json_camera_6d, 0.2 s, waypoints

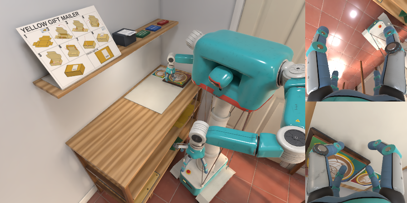R 158 -212 1553, 1 69 72, -74 -48 47, 67, tips 0 -40 123, 40 0 123, 0 40 123, -40 0 123. L 194 280 810, 5 75 66, -63 -49 60, 126, tips 0 73 123, 73 0 123, 0 -73 123, -73 0 123. Base. Camera 1797, -5 -75 -66
{"right": {"position": [0.158, -0.212, 1.553], "rotation": [-0.673, 0.536, -0.510, -0.740, -0.481, 0.470], "gripper": 0.067, "thumb": [0.000, -0.040, 0.123], "index": [0.040, 0.000, 0.123], "middle": [0.000, 0.040, 0.123], "ring": [-0.040, 0.000, 0.123]}, "left": {"position": [0.194, 0.280, 0.810], "rotation": [-0.771, 0.450, -0.450, -0.635, -0.490, 0.598], "gripper": 0.126, "thumb": [0.000, 0.073, 0.123], "index": [0.073, 0.000, 0.123], "middle": [0.000, -0.073, 0.123], "ring": [-0.073, 0.000, 0.123]}, "base": [0.000, 0.000, 0.000]}

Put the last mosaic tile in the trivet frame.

{"right": {"position": [0.099, -0.205, 1.550], "rotation": [-0.556, 0.584, -0.591, -0.831, -0.367, 0.419], "gripper": 0.067, "thumb": [0.000, -0.040, 0.123], "index": [0.040, 0.000, 0.123], "middle": [0.000, 0.040, 0.123], "ring": [-0.040, 0.000, 0.123]}, "left": {"position": [0.194, 0.280, 0.810], "rotation": [-0.771, 0.450, -0.450, -0.635, -0.489, 0.598], "gripper": 0.126, "thumb": [0.000, 0.073, 0.123], "index": [0.073, 0.000, 0.123], "middle": [0.000, -0.073, 0.123], "ring": [-0.073, 0.000, 0.123]}, "base": [0.000, 0.000, 0.000]}
